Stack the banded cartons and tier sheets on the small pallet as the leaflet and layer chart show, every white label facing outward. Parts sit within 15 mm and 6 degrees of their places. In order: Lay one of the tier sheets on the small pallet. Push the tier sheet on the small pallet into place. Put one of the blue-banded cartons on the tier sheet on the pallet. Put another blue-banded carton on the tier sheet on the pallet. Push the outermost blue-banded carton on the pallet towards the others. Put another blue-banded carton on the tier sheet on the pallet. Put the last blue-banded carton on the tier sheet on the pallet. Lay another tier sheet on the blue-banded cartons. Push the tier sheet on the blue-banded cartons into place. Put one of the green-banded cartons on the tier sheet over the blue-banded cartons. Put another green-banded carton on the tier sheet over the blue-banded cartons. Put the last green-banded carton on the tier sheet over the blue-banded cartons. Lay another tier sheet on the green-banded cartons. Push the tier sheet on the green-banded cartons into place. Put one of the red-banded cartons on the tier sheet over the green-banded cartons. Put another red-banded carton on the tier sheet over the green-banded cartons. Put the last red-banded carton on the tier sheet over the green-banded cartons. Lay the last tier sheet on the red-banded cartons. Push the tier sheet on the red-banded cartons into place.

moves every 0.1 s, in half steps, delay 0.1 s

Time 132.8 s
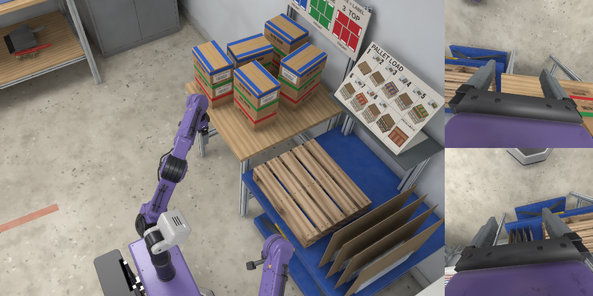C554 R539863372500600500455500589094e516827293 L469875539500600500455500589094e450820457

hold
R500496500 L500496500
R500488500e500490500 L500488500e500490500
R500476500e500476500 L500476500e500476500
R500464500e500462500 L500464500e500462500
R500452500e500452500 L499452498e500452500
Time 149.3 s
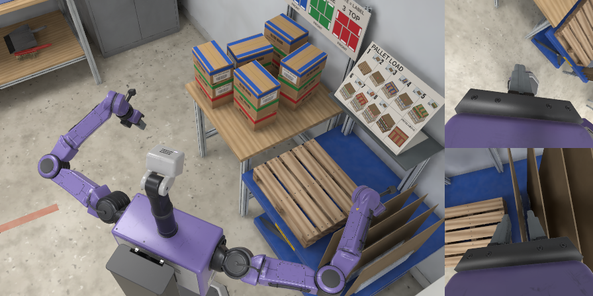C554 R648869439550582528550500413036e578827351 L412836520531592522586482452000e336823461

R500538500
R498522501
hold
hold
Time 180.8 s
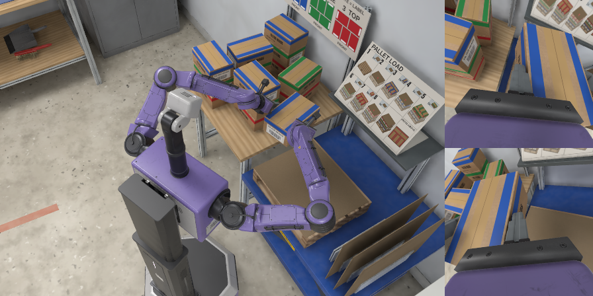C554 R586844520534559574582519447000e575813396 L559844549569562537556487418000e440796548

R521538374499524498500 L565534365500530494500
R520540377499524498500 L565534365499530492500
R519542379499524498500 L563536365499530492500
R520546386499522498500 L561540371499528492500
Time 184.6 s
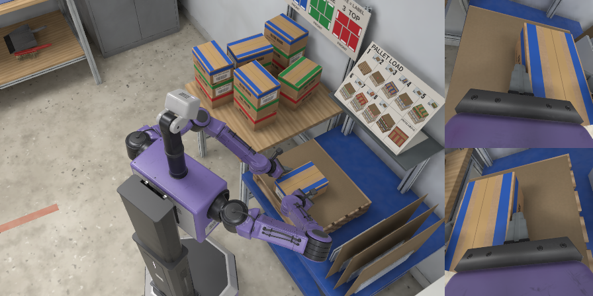C554 R596917482556560557563514424000e574832385 L576917516577560521535487407000e469841535

R502502495 L498500494
R503494492 L495492498
R505482491 L494480500
R505452491 L493452505
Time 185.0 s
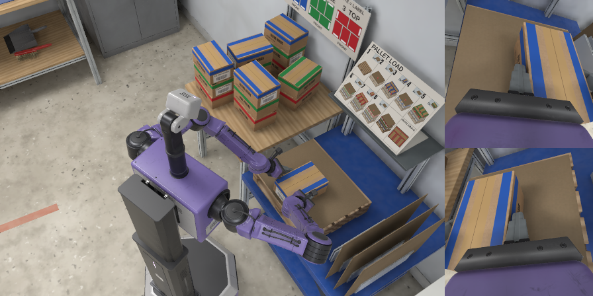C554 R596916481554560559565515426000e573833382 L576916516578560518533486407000e467841537

R505426491 L495426509
R503400492 L495400509
R502382495 L497382508
R501368497 L497368503e484402513
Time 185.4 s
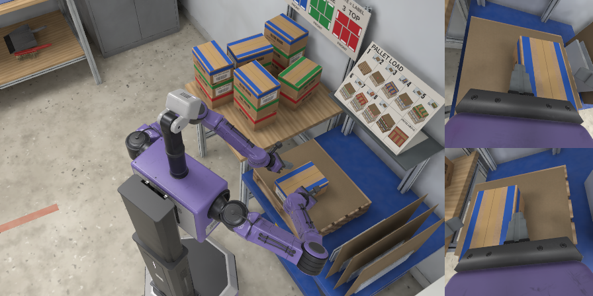C554 R597902480554560560565515426000e567834371 L575902517578559518532485407000e465831540

R501362497 L499362503e483400507
R499358498 L500356500e481400501
R498358501 L501356502e476406499
R495360504 L497358503
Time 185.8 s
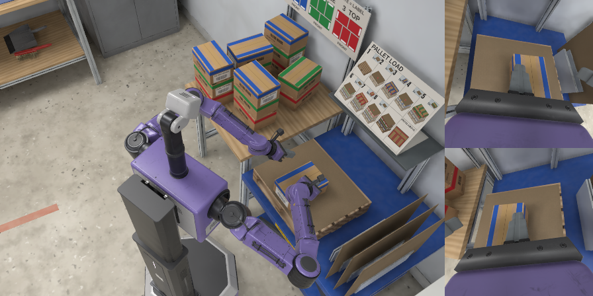C554 R597879480554559560565515426000e561836364 L575879517578559518533485407000e462814541

R490366508499498503500 L491366510
R476386521498498505500 L476386525
R459410537498498510500 L459410543
R438442558495498513500 L435442568503498501500
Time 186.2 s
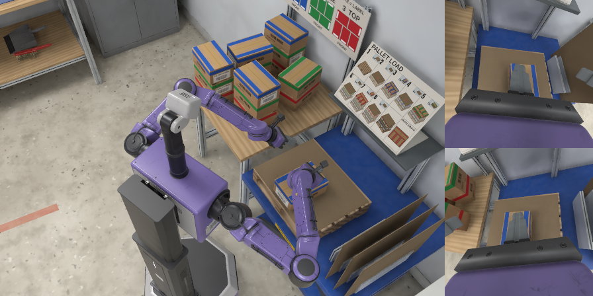C554 R594859482552561560566516426000e563834366 L572859520578560518533486407000e455803543

R420466574494500518500 L417464587
R410482585493498520500 L405482600
R404490588492498523500e546420611 L400490604501500502500
R402490588492498523500e538428616 L399494607
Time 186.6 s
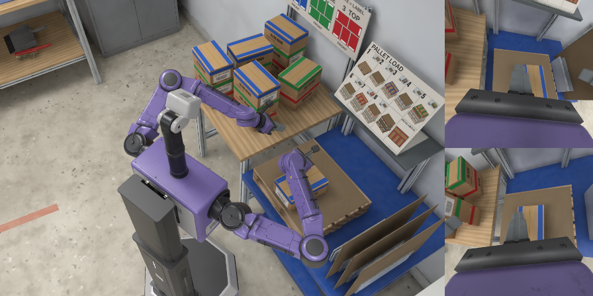C554 R580854495544569558564521426000e572821381 L558854536578559519533487407000e438800552

R402492586492498523500 L399494605503500503500
R400492587495498524500 L397494606
R400492587495498524500 L397492606
R400490587495500524500 L398492608503500501500
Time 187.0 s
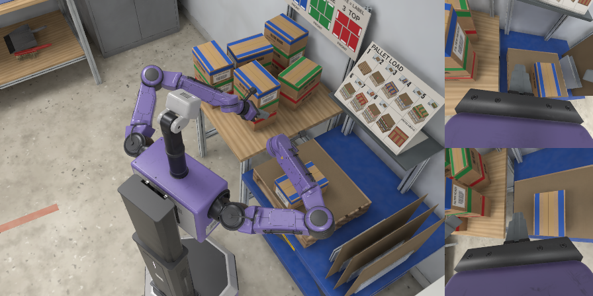C554 R564853510534576555562526426000e576810401 L541852553578560520533488406000e418801557

R400490587495500524500 L399494607
R400490587495498524500 L399494607503500503500
R402492586497498523500 L399494607
R402492588497498523500 L402492608
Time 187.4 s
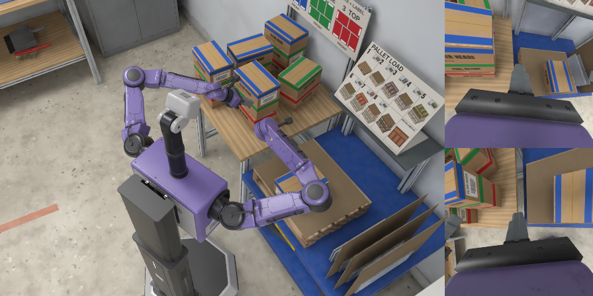C554 R548851525523582552558532425000e574804422 L524851571577560521533490406000e399804557

R401492589497500523500 L403492610503498501500
R401490589497500525500 L405492611
R401490589497500525500 L406492613503500503500
R401490589497500525500 L408490612503500503500
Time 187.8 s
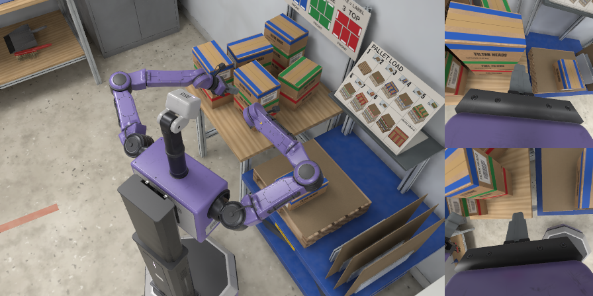C554 R531850540512586550553537424000e568803440 L508849589577560522534491406000e385811555

R401490589497500525500 L408490612
R401490589497500525500 L408490612
R401490591497502525500 L408492612503500501500
R401490591499502524500 L408492612503500503500
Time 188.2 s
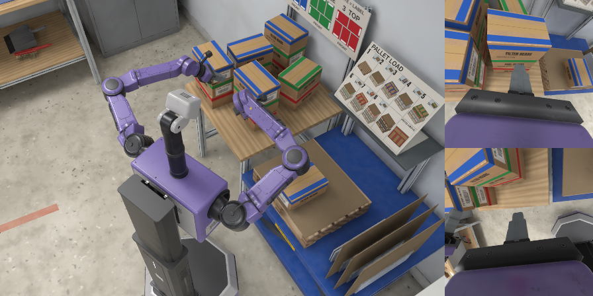C554 R514849554500588548547542422000e558804457 L493848608576561522534492406000e378816554

R401492591499502524500 L408490612505500502500
R401492589499502524500 L408492612
R404494588499502524500 L411492609
R416500578500502522500 L421500596503498501500
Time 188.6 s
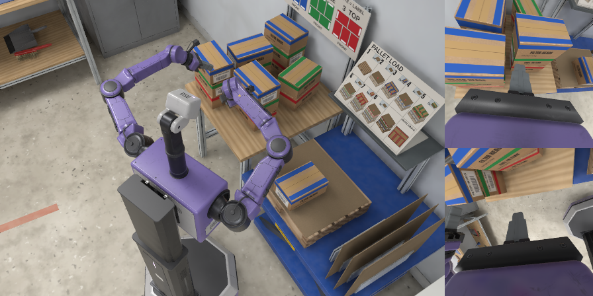C554 R497847569488588546539547421000e544808471 L478847627576561523534494406000e378818554

R432506565501502517500 L435506579
R456512544501502513500 L458512554
R477512527 L476512532503500501500
hold
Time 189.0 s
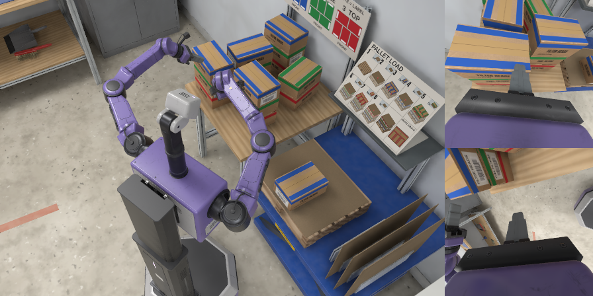C554 R487849578481587545534549420000e533812477 L469848638575561524534495406000e380818555

R500504504
L498500501
hold
hold
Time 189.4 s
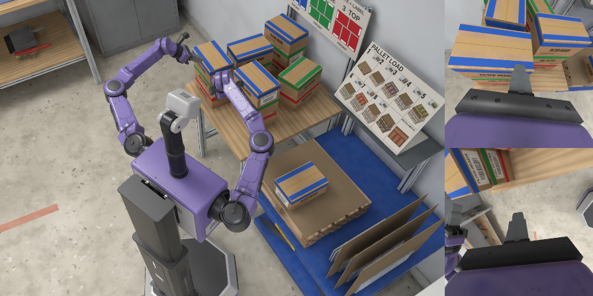C554 R487850579481587546534550420000e532813478 L469849638575561525534496406000e380819555

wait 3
R502498499
hold
hold
R502500499 B500500503
B500500513
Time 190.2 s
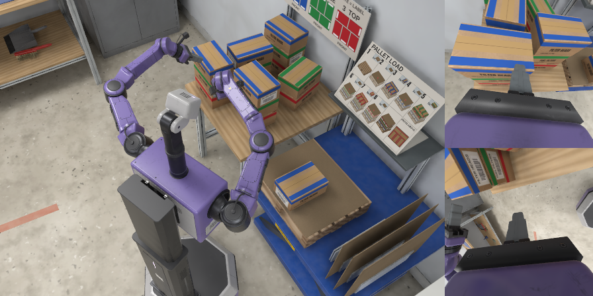C554 R487849579481587546534550420000e532813478 L468849638575561525534496406000e380819555

B500500528
R496500500 L496500500 B500500543
B500500555
R494500500 L494500500 B500500566
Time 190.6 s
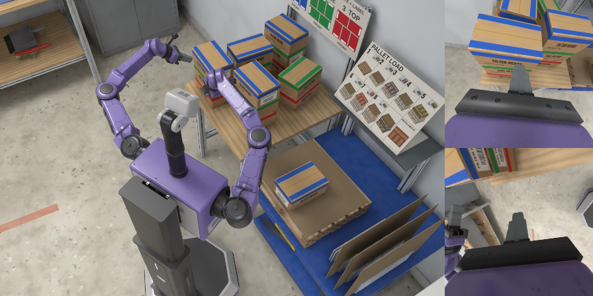C554 R472850582476587544543550425000e528813487 L447849640572561533544496410000e368819547

L496500500 B500500573
R497498499 B500500578
B500500579
L499498498 B500500577
